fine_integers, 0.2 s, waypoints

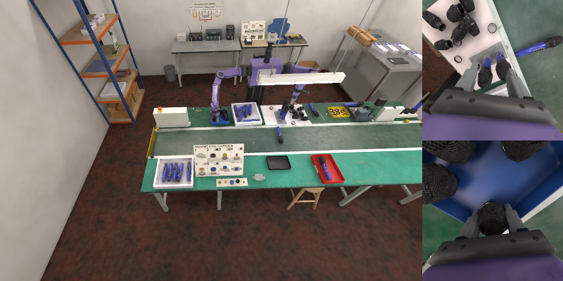R 466 -595 38, 0 0 -100, 64 77 0, 52. L 515 186 277, 0 -1 -100, 74 -67 0, 63. Base. Camera 1939 -712 1481, -63 3 -77, 7 100 -2
46623,-59543,3794,10727,29509,1,5245,51507,18640,27740,28655,12689,-100,6348,0,0,0

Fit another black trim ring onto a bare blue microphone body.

46633,-59555,3874,10710,29484,-40,4272,53405,21555,24328,24943,19059,23,6348,30,-1,11
